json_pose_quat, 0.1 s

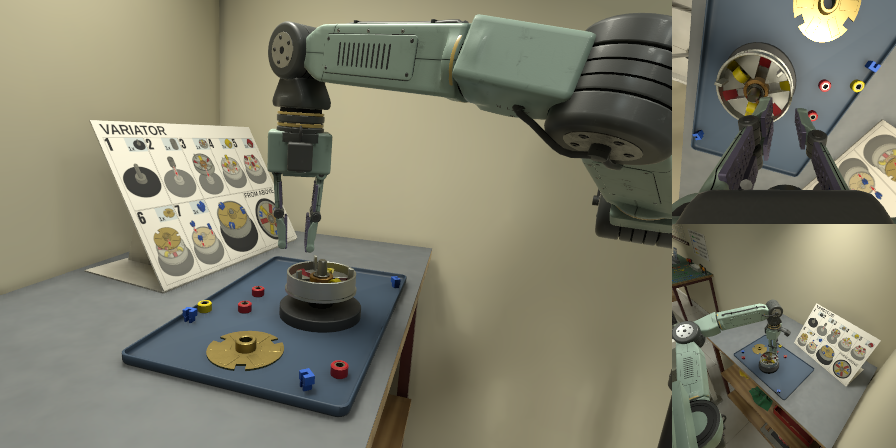R 636 293 120, 3 -4 -100, 77 64 0, 25. Base. Camera 263 764 273, 53 -82 -22, -83 -55 5
{"arm": {"position": [0.636, 0.293, 0.120], "rotation": [0.023, 0.426, 0.904, -0.009], "gripper": 0.025}, "base": [0.000, 0.000, 0.000]}

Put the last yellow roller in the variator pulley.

{"arm": {"position": [0.671, 0.327, 0.113], "rotation": [0.101, 0.304, 0.947, -0.028]}}
